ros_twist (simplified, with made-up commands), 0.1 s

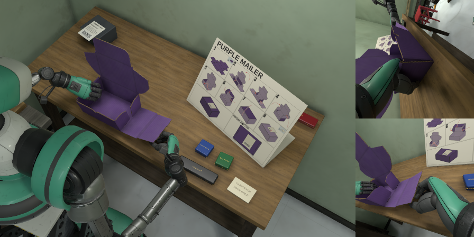R 376 -226 851, 14 87 -48, 99 -16 -1, 11, tips 15 34 125, 21 60 125, 4 60 125, -12 61 122, -28 63 109. L 480 102 822, 56 -16 -81, 19 98 -7, 4, tips 14 -39 123, 21 -58 124, 4 -58 124, -13 -57 121, -27 -56 109. Base. Camera -241 -602 2103, 50 22 -84, 41 -91 0

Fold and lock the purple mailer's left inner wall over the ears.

right_twist: {linear: {x: -0.003, y: 0.118, z: 0.057}, angular: {x: -0.15, y: -0.21, z: 0.21}}
right_gripper: {position: 0.017}
right_thumb: {thumb_x: -0.001, thumb_y: -0.014, thumb_z: 0.000}
right_index: {index_x: 0.000, index_y: 0.014, index_z: 0.000}
right_middle: {middle_x: 0.000, middle_y: 0.015, middle_z: 0.000}
right_ring: {ring_x: 0.000, ring_y: 0.023, ring_z: 0.000}
right_little: {little_x: 0.000, little_y: 0.017, little_z: 0.000}
left_twist: {linear: {x: 0.000, y: -0.002, z: 0.005}, angular: {x: 0.14, y: -0.02, z: 0.00}}
left_gripper: {position: 0.000}
left_thumb: {thumb_x: 0.000, thumb_y: 0.000, thumb_z: 0.000}
left_index: {index_x: 0.000, index_y: 0.000, index_z: 0.000}
left_middle: {middle_x: 0.000, middle_y: 0.000, middle_z: 0.000}
left_ring: {ring_x: 0.000, ring_y: 0.000, ring_z: 0.000}
left_little: {little_x: 0.000, little_y: 0.000, little_z: 0.000}
cmd_vel: {linear: {x: 0.000, y: 0.000}, angular: {z: 0.00}}
